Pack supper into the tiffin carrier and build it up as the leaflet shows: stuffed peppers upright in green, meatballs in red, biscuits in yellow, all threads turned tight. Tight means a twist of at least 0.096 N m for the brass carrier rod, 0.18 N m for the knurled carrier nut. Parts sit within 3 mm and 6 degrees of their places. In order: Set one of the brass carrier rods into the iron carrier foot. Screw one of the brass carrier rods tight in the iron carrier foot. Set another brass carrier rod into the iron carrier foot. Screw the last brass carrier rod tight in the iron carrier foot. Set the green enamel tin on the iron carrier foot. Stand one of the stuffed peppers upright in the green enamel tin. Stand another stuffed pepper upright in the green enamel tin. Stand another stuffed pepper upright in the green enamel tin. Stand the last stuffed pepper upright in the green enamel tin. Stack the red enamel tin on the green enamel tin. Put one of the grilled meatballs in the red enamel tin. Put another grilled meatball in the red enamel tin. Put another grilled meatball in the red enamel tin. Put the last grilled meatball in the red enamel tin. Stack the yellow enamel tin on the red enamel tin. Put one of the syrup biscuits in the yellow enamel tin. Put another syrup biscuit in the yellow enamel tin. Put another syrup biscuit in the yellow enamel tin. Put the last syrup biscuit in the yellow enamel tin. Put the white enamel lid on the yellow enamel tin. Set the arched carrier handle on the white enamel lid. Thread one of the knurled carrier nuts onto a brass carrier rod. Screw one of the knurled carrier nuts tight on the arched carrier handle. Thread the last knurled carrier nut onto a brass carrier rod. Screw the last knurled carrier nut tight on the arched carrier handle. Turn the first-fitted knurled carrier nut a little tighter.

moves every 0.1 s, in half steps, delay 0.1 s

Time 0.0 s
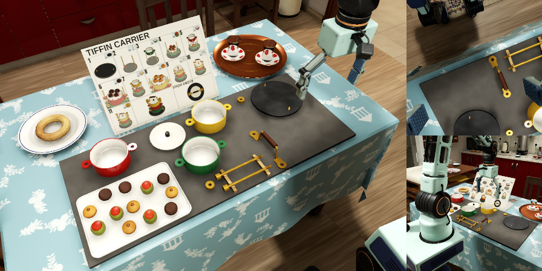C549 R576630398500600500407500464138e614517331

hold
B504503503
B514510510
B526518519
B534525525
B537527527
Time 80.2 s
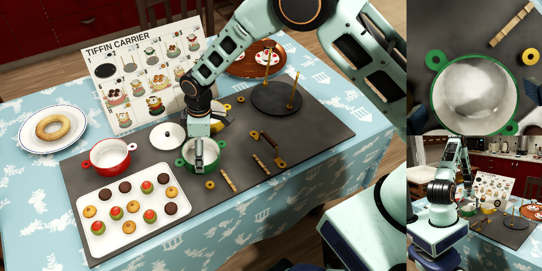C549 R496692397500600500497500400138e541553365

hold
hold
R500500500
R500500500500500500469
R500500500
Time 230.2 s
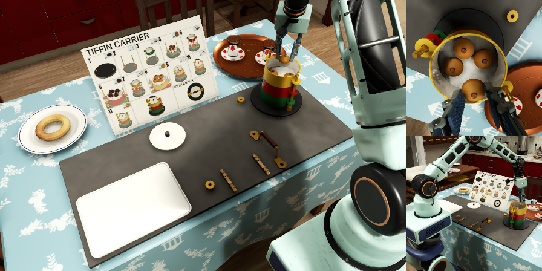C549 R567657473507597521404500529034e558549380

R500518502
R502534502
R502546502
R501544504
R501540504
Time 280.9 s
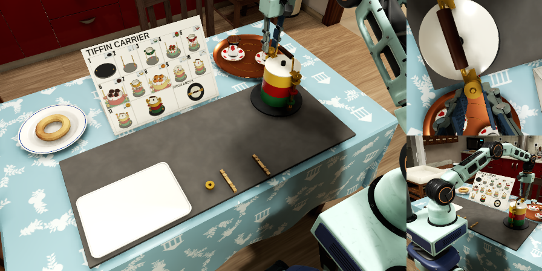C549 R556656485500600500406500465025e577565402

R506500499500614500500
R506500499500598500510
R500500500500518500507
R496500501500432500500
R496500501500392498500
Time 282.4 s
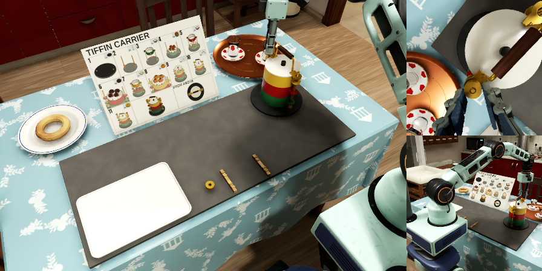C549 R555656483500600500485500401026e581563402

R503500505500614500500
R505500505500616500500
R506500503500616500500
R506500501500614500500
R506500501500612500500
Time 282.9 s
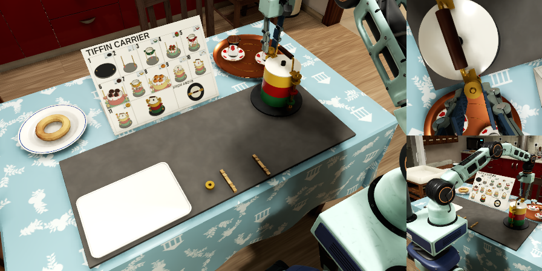C549 R556656485500600500406500466026e577565402

R506500499500614502500
R507500497500600500510
R500500500500516500507
R496500501500430500500
R496500501500394500500
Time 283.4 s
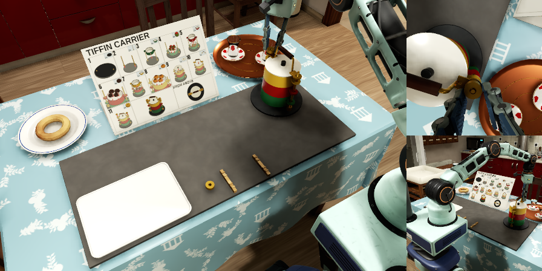C549 R558656485500600500411500546028e574565401

R494500501500386500500
R492500499500386500500
R494500497500386498500
R495500495500386500500
R495500493500386500500
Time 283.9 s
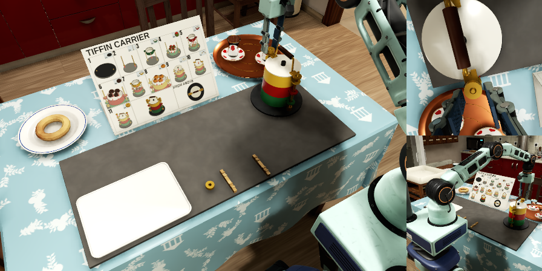C549 R556656485500600500420500440033e578565402

R499500494500386500500
R499500494500394500500
R499500496500436500500
R498500500500480500500
R500500500
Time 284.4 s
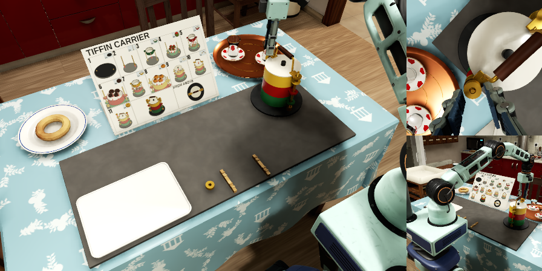C549 R555656483500600500500500400033e582563402

R500500500500500500500
R500500500
R500500500500508500487
R502500502500550500500
R501500506500592500500
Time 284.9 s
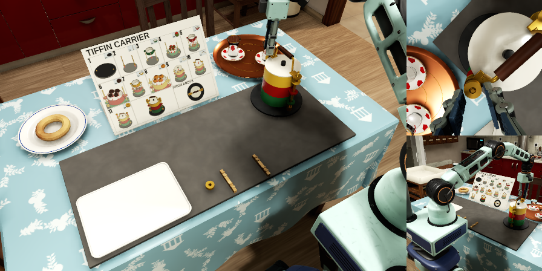C549 R555656483500600500499500400032e582563402

R503500507500610500500
R503500507500614500500
R505500505500614500500
R506500503502612500500
R506500501502614500500
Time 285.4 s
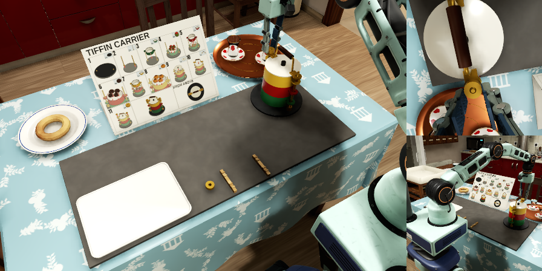C549 R556656485500600500410500456026e578565402

R506500501500614500500
R506500499500614500500
R507500497500606500500
R504500499500566500500
R500500500500524500500
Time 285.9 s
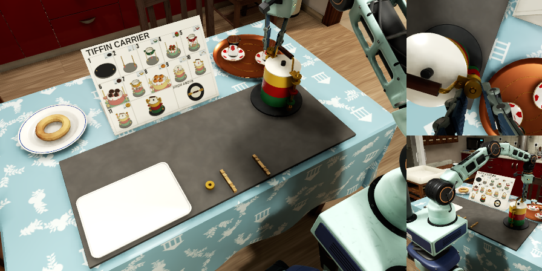C549 R558656485500600500415500553026e574565401

R500500500
hold
R500500500500498500510
hold
hold
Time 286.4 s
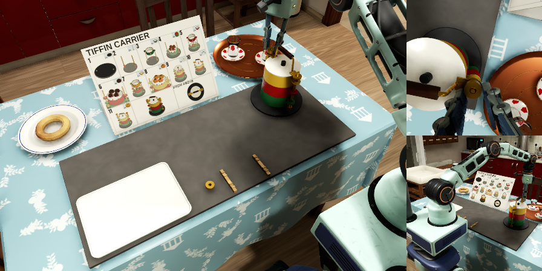C549 R558656485500600500417500556029e573565401

hold
R500496500
R500478500
R500456500
R499432496
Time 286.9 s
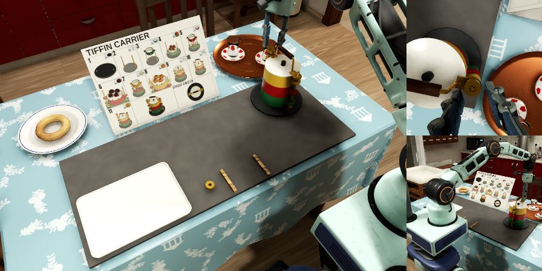C549 R558654485500600500417500556036e574564400

R497418491500498500506
R490430476500490500500
R481458456500480500500
R468490429498470500500
R459512410498462500500
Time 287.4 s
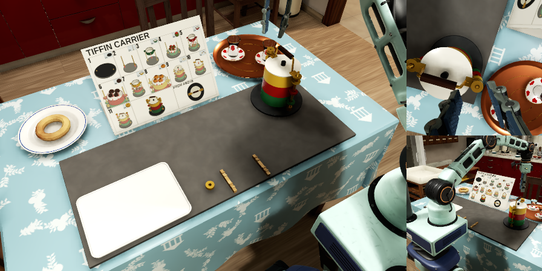C549 R554637478500600501412500547042e574553394

R453526396500456500500
R452530390500454500500
R451530388498454500500
R451532388498452498500
R450532390498452500500
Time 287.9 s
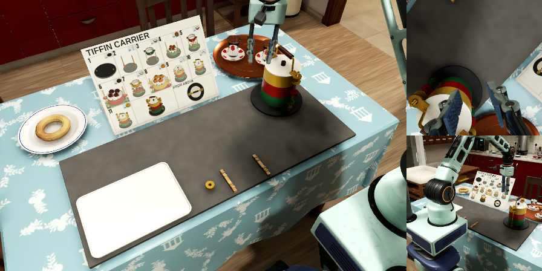C549 R541644448500600501400500505042e571536376

R452530390498454500500
R452530390498454500500
R451532388498452500500
R450532390498452500500
R450530390500454500500
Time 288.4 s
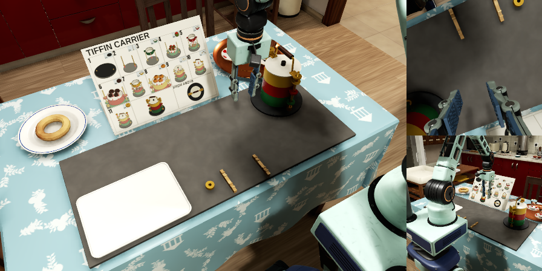C549 R527653418500600500408500461042e569529363

R450530390500454500500
R452530390498454500500
R452532392498452500500
R451538394498454500500
R456552403500460500500
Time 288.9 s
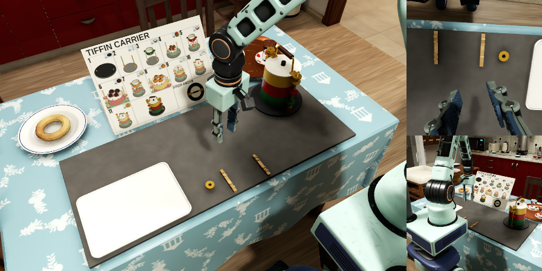C549 R512662388500600500435500424042e564527355

R465566421500466500500
R475582445498476502500
R483590467498486502500
R493578484
R499556496500498500500
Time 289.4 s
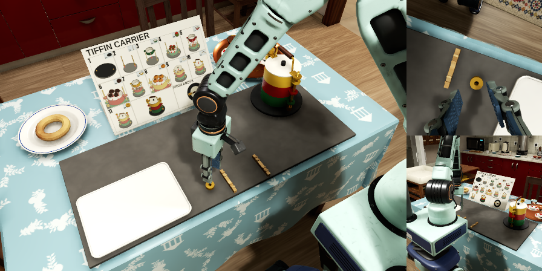C549 R504682372500600500455500411042e550536355

R502528500
hold
R500500500
hold
R500502500
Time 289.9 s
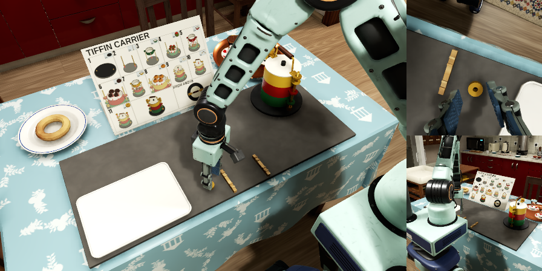C549 R505688371500600500455500411042e545540357

R500516500
R500532500500500502500
R498540500
R500536500
R500522500
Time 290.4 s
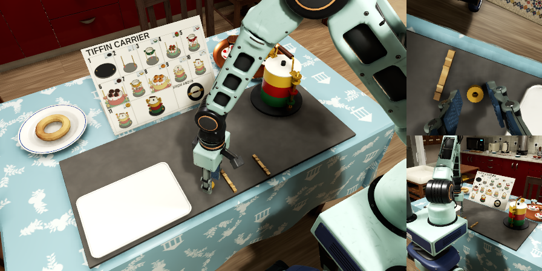C549 R504694371500600500455500411042e542544359

hold
R500500500
R500500500500500500476
hold
hold
